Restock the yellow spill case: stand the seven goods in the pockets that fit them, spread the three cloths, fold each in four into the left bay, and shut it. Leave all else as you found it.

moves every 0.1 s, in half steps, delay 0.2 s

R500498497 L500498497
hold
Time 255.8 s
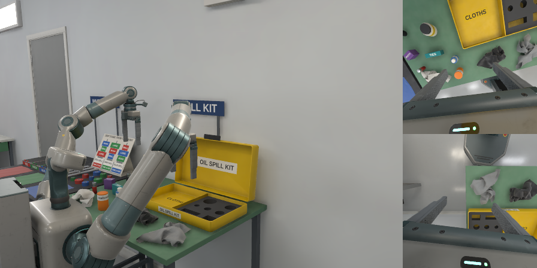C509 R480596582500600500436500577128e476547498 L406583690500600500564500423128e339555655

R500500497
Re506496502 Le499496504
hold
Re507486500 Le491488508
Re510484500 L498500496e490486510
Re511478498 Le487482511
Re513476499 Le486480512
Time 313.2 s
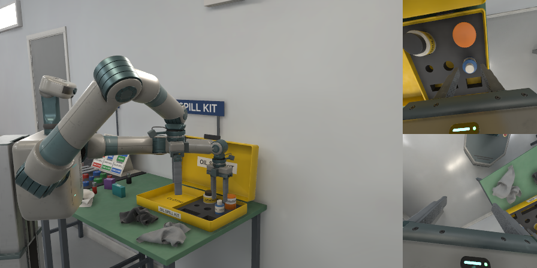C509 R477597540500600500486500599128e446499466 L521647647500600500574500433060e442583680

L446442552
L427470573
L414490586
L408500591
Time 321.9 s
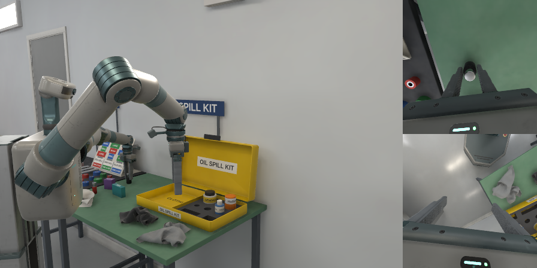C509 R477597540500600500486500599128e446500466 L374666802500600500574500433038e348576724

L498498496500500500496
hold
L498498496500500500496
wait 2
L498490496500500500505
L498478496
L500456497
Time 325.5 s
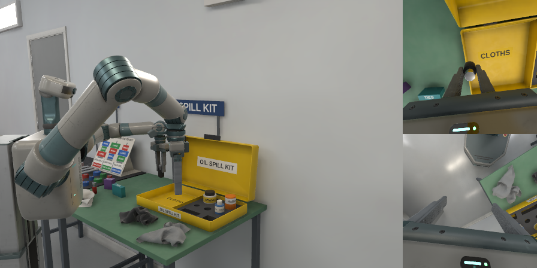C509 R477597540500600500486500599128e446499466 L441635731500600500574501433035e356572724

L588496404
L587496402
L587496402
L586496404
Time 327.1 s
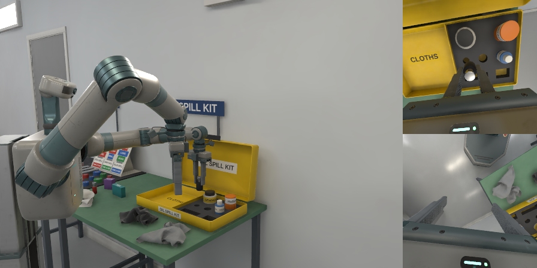C509 R477597540500600500486500599128e446499466 L498635669499600500574501433035e421576703

L522540474
L512550484
L504558491
L501562496
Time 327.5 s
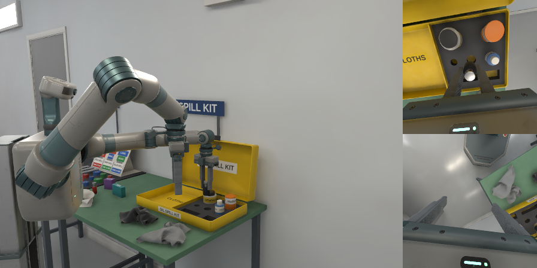C509 R477596540500600500486500599128e445499466 L506639661500600500574500433035e429578696

L500562497
L498550499
L497536498
L498518499
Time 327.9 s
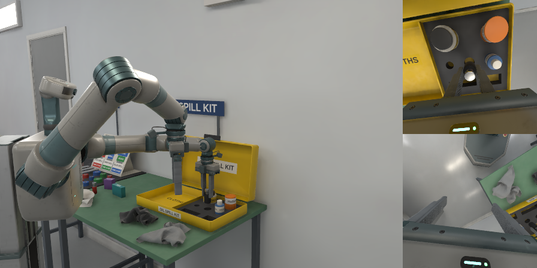C509 R477597540500600500486500599128e445499466 L507650660500600500574500433035e429584695

hold
hold
L497498498
hold
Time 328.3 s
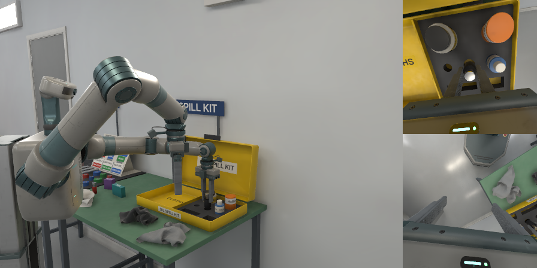C509 R477597540500600500486500599128e445499466 L507655660500600500574500433035e429586695

hold
L497500500
L496502502
L498504503
L497506500
L498508499
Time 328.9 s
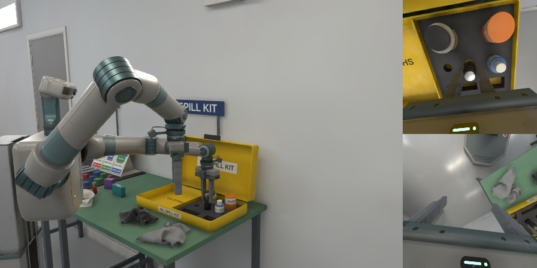C509 R477597540500600500486500599128e445499466 L506655660500600500574500433035e429586695

L498510499
L498510499
L498510499
L498514499e504500495
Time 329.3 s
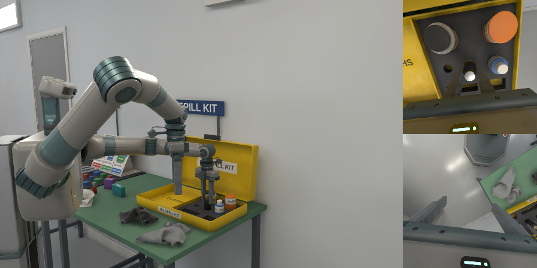C509 R477597540500600500486500599128e445499466 L506657660500600500574500433035e428587695

L497520498e505506494
L497524498e506512492
L498526496e502514494
L500522497
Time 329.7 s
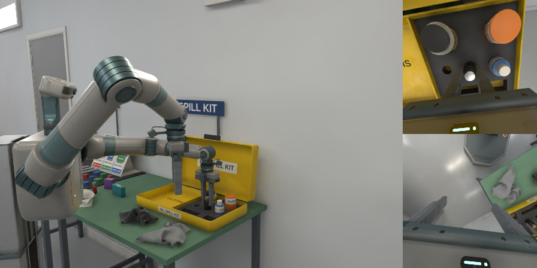C509 R477596540500600500486500599128e446499466 L506660660500600500574500433035e428588695

L498516499
hold
hold
hold
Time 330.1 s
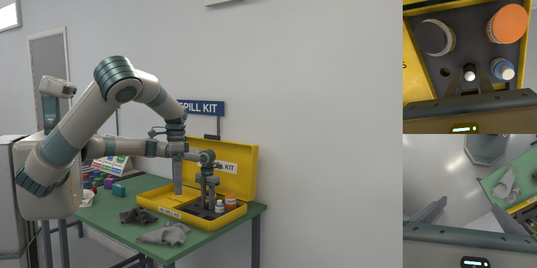C509 R477597540500600500486500599128e446499466 L506664660500600500574500433035e428590695

hold
hold
L498498499500500500514
hold
hold
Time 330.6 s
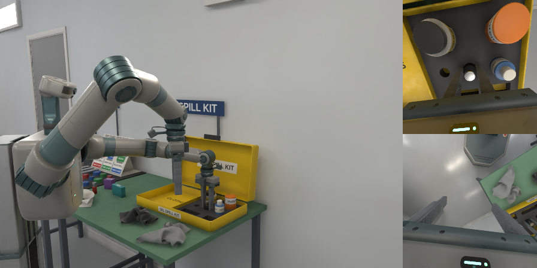C509 R477597540500600500486500599128e446499466 L506665660500600500574500433035e428590695

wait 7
L496490499
L496478499
L498458499
L498440499
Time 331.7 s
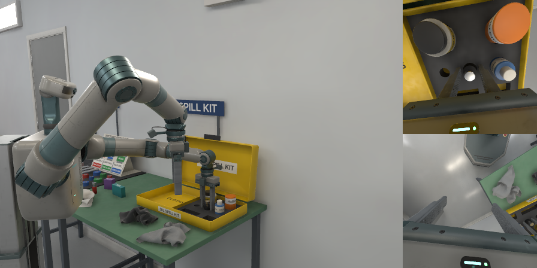C509 R477597540500600500486500599128e446499466 L506665660500600500574500433049e428590695

L500420497
L497408498
L493396500
L485396504
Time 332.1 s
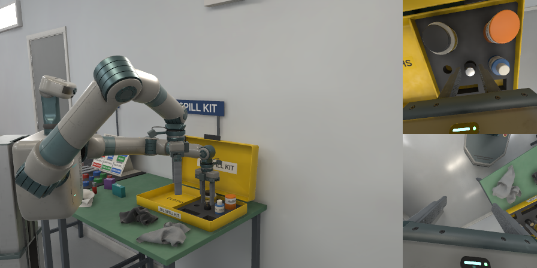C509 R477597540500600500486500599128e446499466 L506656660500600500574500433049e428587695

L465410514e483458520
L443434527e457464538
L416462540e434478553
L399484550
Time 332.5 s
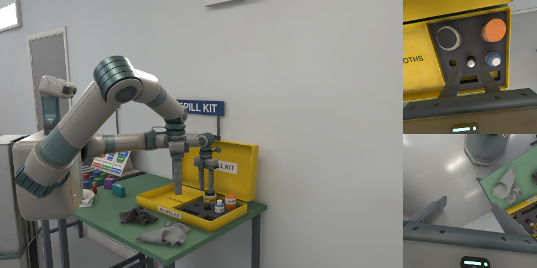C509 R477597540500600500486500599128e446499466 L504640661500600500574500433049e427580697

L387496556
L383502558
L381504557
L382504555499500502503
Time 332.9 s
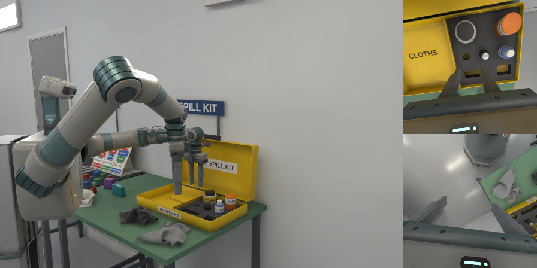C509 R477596540500600500486500599128e446499466 L490636669501600500574500433049e414577707

L382502555
L382502555
L381502557
L381502557
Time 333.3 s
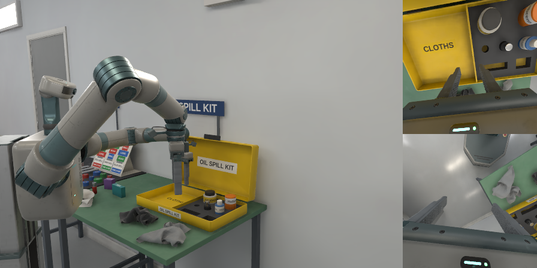C509 R477596540500600500486500599128e446499466 L471637679501600500574500433052e395577717

L381504557
L382502555
L382502555
L382502555502500501503
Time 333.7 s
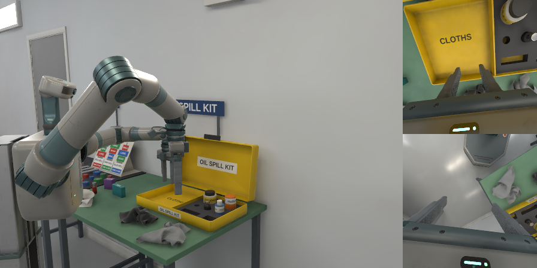C509 R477596540500600500486500599128e446499466 L452638689500600500574500433052e374576723

L381502557
L382502555
L381502557
L382502555e371476477
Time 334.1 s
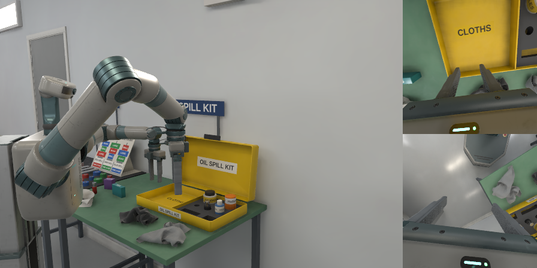C509 R477596540500600500486500599128e446499466 L433638698501600500574500433055e351572724

L381502557
L382502555
L381504557
L382502555e390478454
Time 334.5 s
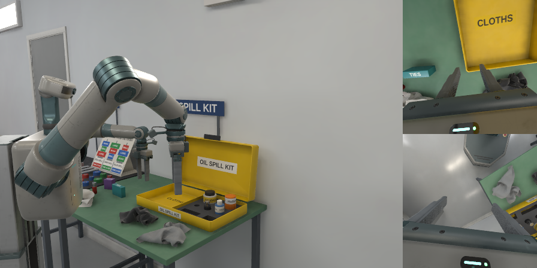C509 R477596540500600500486500599128e446499466 L414639708500600500574500433055e329568720

L381502557e395482450
L382502555500500500503e402488448
L381502557
L382504555
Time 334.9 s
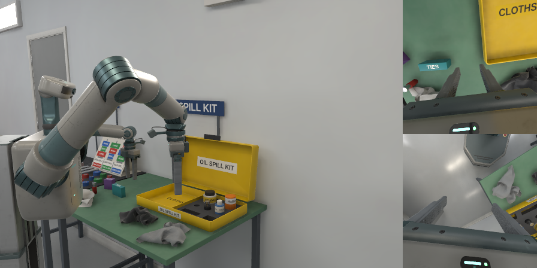C509 R477597540500600500486500599128e446499466 L395640718500600500574500433055e310564713

L384502556
L382502555e430492446
L381502557e435496447
L381502557e441500449
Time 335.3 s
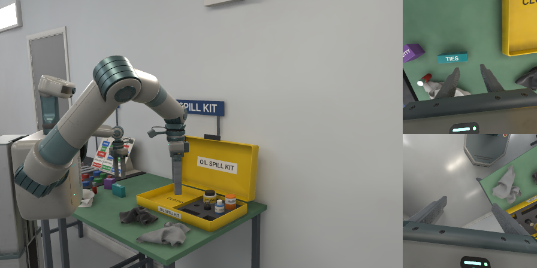C509 R477597540500600500486500599128e446499466 L376641728500600500574500433058e295561704

L381502557e448496452
L381502557e456502458
L384502556
L389502553502500501503
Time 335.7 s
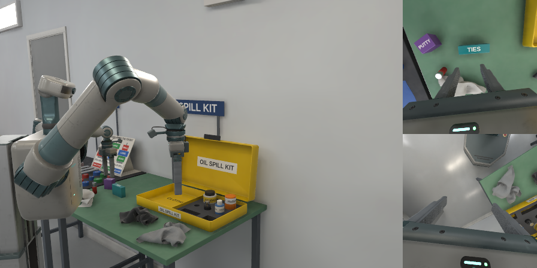C509 R477597540500600500486500599128e446499466 L357642738500600500574499433058e284561695

L401502546
L416502540
L437500528
L457500518
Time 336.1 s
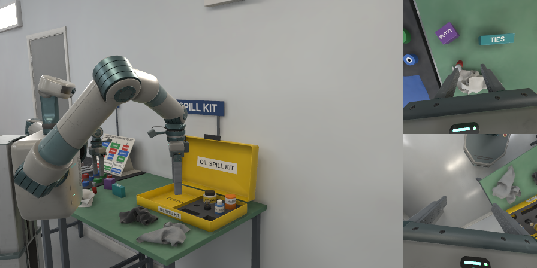C509 R477596540500600500486500599128e446499466 L339642747500600500574499433061e278561689

L477498508
hold
hold
hold
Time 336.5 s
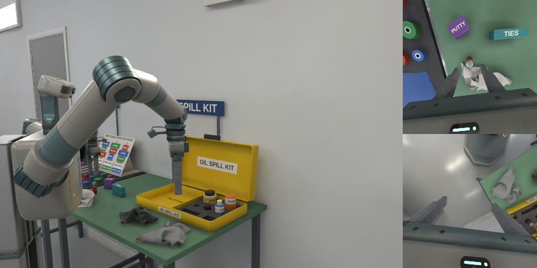C509 R477596540500600500486500599128e446499466 L331643751500600500574500433061e276561687

L498498499
hold
L498502499500500500497
L500506497
L501518498500500500496
L501534498500498500496e504524508
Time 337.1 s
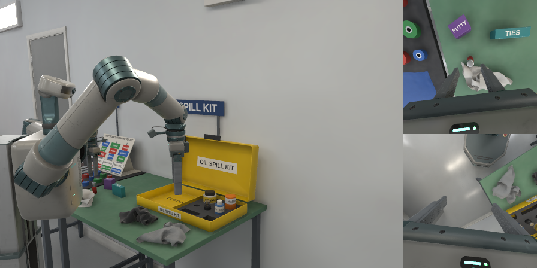C509 R477597540500600500486500599128e446499466 L330643752500600500574500433058e276561687

L501548498e504528508
L501558498500500500496
L501562498
L501560498501500498496
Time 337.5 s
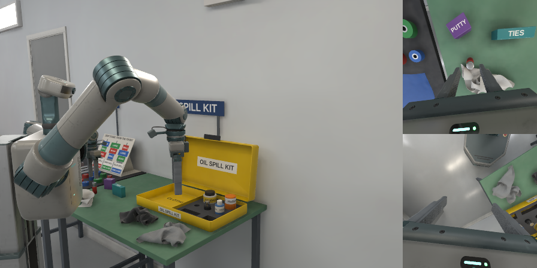C509 R477597540500600500486500599128e446499466 L331649752500600500575500433050e277563688

L500558497
L500556497
L498548499
L498536499
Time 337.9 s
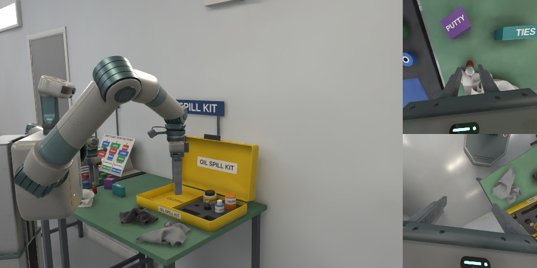C509 R477596540500600500486500599128e446499466 L331659752500600500575500433046e278567689

L500522497
hold
hold
hold
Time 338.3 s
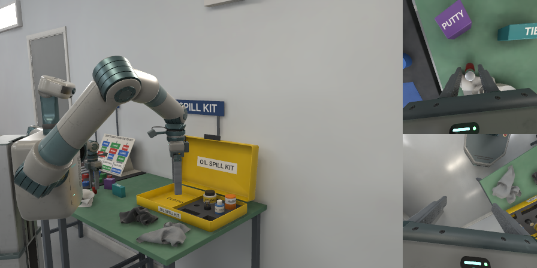C509 R477596540500600500486500599128e446499466 L331666752500600500575500433046e279570690

hold
L498498499500500500496
hold
L498498499500500500496
hold
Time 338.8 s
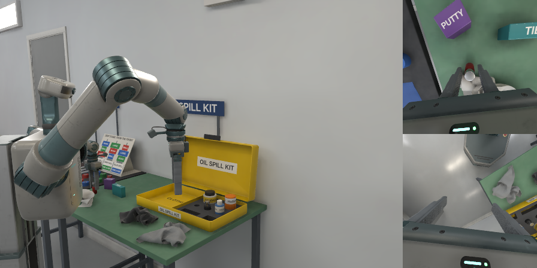C509 R477597540500600500486500599128e446499466 L331666752500600500575500433042e279570690

L498496499500500500496
hold
L500498497500500500496
L498498496
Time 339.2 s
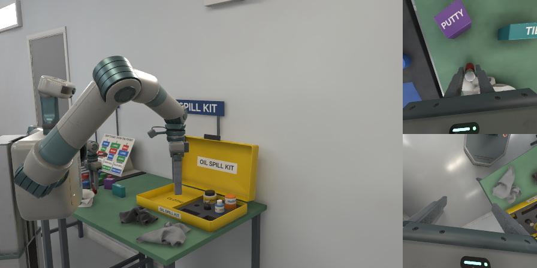C509 R477597540500600500486500599128e446499466 L331666752500600500575500433034e279570690

L498498496500500500496
hold
L498498499500500500496
hold
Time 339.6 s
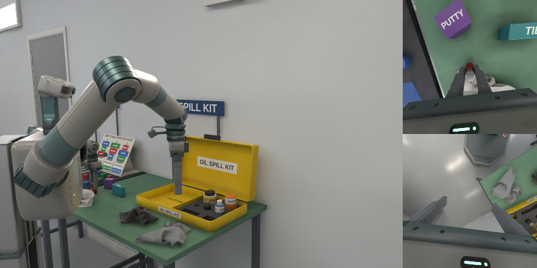C509 R477597540500600500486500599128e446499466 L331666752500600500575500433027e279570690

L498498499500500500496
hold
L498498499500500500505
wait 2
L498488499e498506499
L498478499e495498494
L498456496e495486494
L498436496e491474488
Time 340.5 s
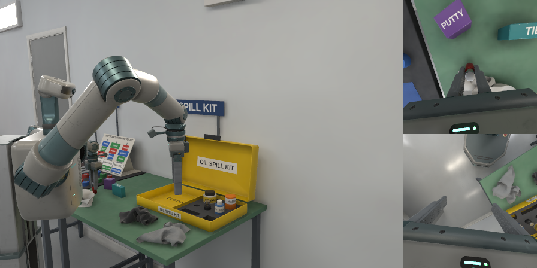C509 R477596540500600500486500599128e446499466 L331666752500600499575500433026e279570691

L500408497e493462490
L500390497e494460491
L508384493
L518392489
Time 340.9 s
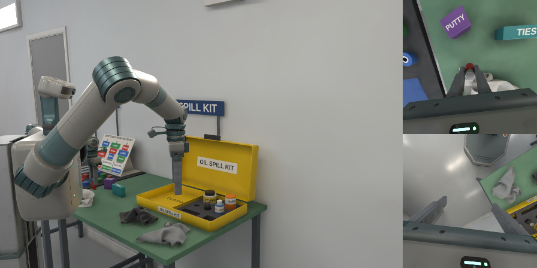C509 R477597540500600500486500599128e446500466 L331657752500600500575500433026e277567689

L538412478
L560434469
L584460457
L600478449e529492529
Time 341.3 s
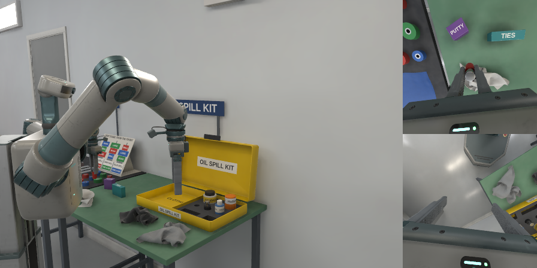C509 R477597540500600500486500599128e446499466 L334639750500600500575500434026e277560688

L612492443e537500537
L615496441e544506545
L618496441e550506550
L618498441e560504554
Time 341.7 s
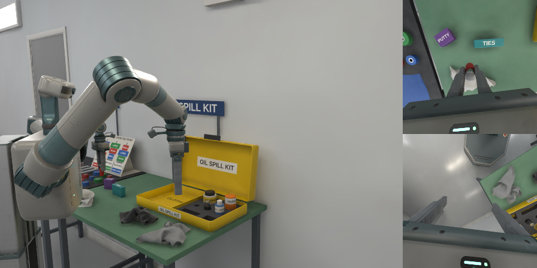C509 R477597540500600500486500599128e446500466 L349634743500600500575500433026e282557692

L618498441e566506556
L618498441e570508557
L617496439e579512558
L617496439e588518560
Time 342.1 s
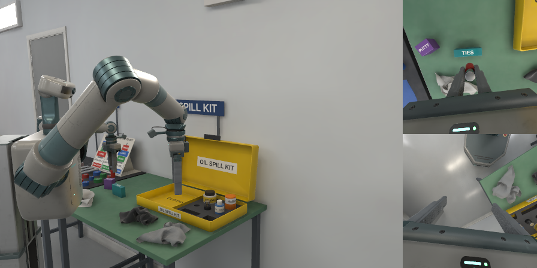C509 R477597540500600500486500599128e446499466 L369634733500600500575500433026e291558700

L617498439
L618498441
L617498442
L618496441
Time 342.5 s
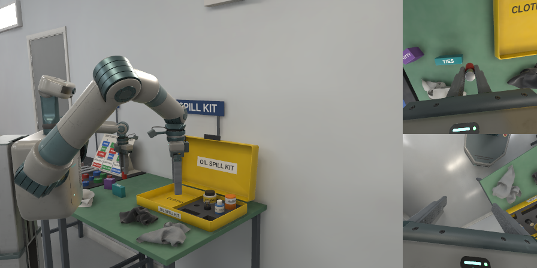C509 R477596540500600500486500599128e446499466 L388634724500600500575500433026e304560710

L617496439
L617498439
L617498439
L618498441
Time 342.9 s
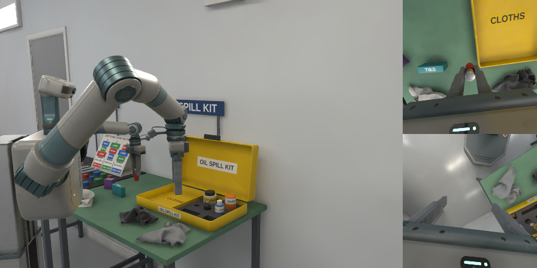C509 R477597540500600500486500599128e446499466 L408634714500600500575500434026e323564718

L618496441
L618496441
L617496439
L615496441
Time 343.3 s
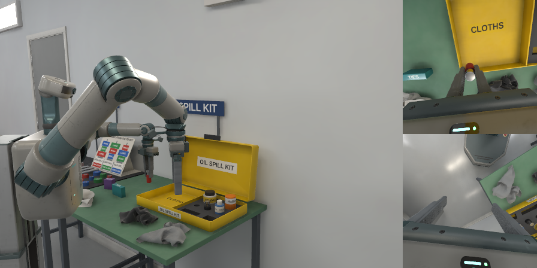C509 R477597540500600500486500599128e446499466 L427635705500600500575500433026e344569723

L617496442e638526492
L617498442
L618496441503500500500
L617498439
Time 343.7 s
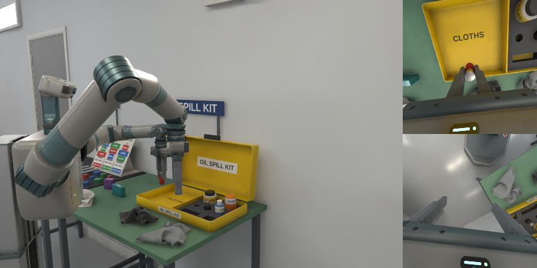C509 R477597540500600500486500599128e446499466 L447635695500600499575500433026e367575724

L618496441
L617498439
L615498441
L612500443e615504448
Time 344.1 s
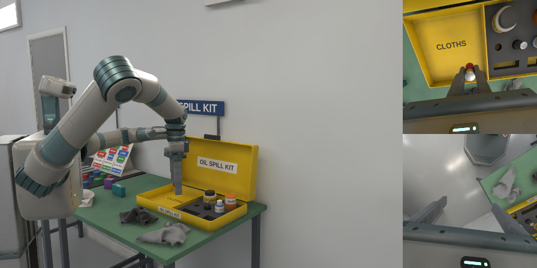C509 R477597540500600500486500599128e446499466 L466635686499600500575501434026e389579719

L596508451e596508451
L576516461e575506459
L552528474
L533540482
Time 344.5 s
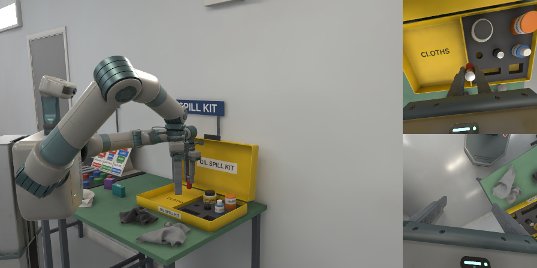C509 R477597540500600500486500599128e446499466 L485635677499600500575501433026e408580711

L518550489
L508558493
L502562497
L500562497
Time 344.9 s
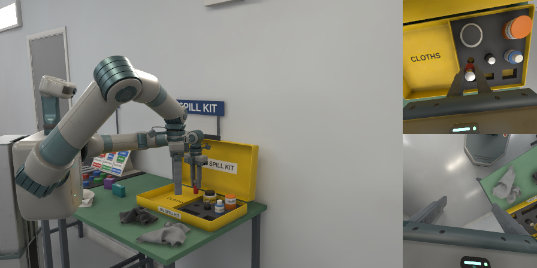C509 R477597540500600500486500599128e446499466 L492641673499600500575501433026e415583707

L498552499
L497538498
L497520498
hold
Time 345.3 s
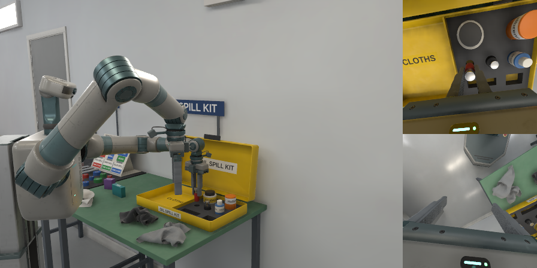C509 R477596540500600500486500599128e446499466 L493652673500600500575501433026e414587706

hold
hold
L500500497
L500504497
L500508497
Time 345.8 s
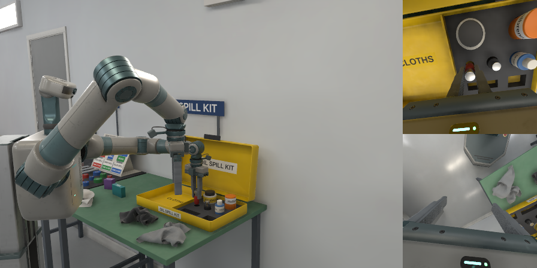C509 R477596540500600500486500599128e446499466 L493655673500600500575500433026e414589706

L498510496
L498510496
L498510496
L498514499
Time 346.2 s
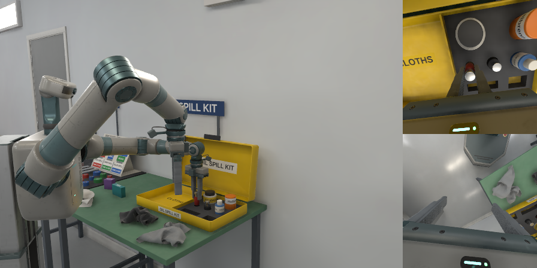C509 R477597540500600500486500599128e446499466 L493656673500600500575500433026e414589706

L498518499
L498524499
L497526498
L497524498
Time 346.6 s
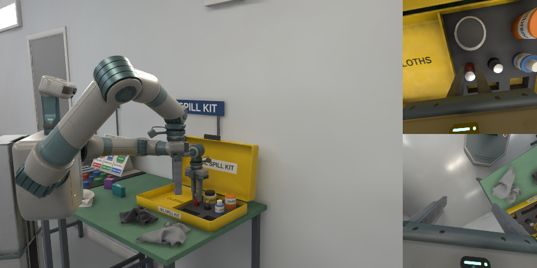C509 R477597540500600500486500599128e446499466 L493659673500600500575500433026e414591706

L498518499
L500510497
hold
hold
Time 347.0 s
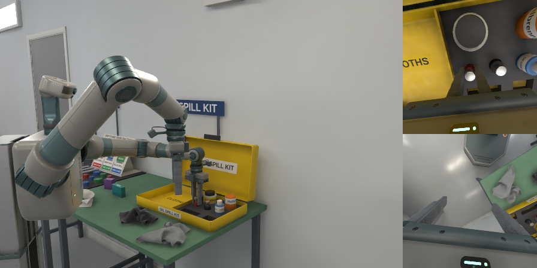C509 R477597540500600500486500599128e446499466 L493663673500600500575500433026e414593705

hold
L498498499500500500514
hold
hold
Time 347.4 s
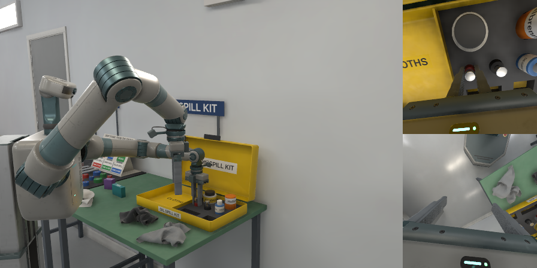C509 R477597540500600500486500599128e446499466 L493664673500600500575500433026e414593705

hold
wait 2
L497488498
L497478498
L498458499
